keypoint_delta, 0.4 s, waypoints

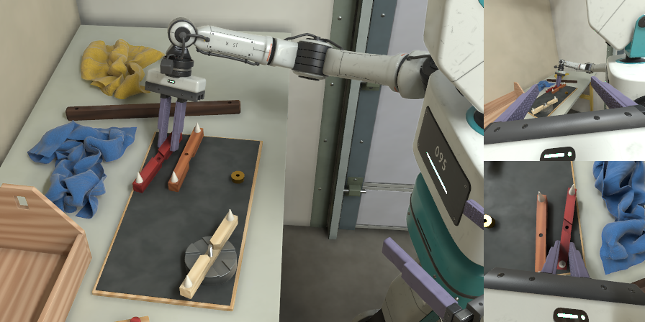R -176 907 1066, -16 90 -40, -93 0 37, 21. L 248 594 521, -48 7 88, 88 -1 48, 128. Base. Camera 940, 0 67 74, 100 0 0

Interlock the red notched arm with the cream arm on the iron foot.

R501468491484501507521501491 B500500500
